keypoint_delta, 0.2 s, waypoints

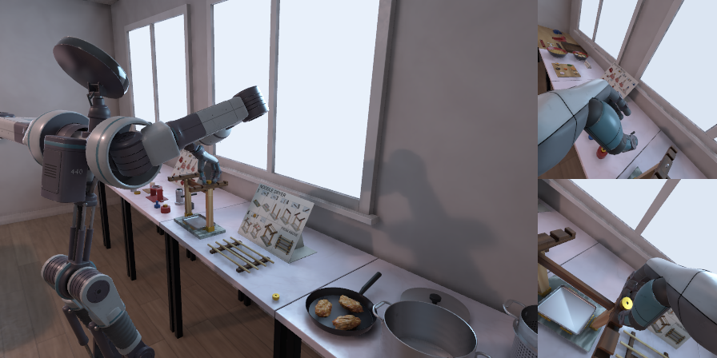R -302 470 1719, 1 100 -1, 71 0 70, 34, tips 21 31 154, 34 85 155, 9 86 155. L -670 347 1932, 79 58 19, 23 0 -97, 47, tips 21 -24 153, 30 -91 155, 6 -91 154. Base. Camera 1577, 1 26 97, 100 -3 0

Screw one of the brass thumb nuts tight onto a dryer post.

R502500498522499493476499512t500499500m500500500 L500500500499501504501500496t500500500m500500500 B500500500
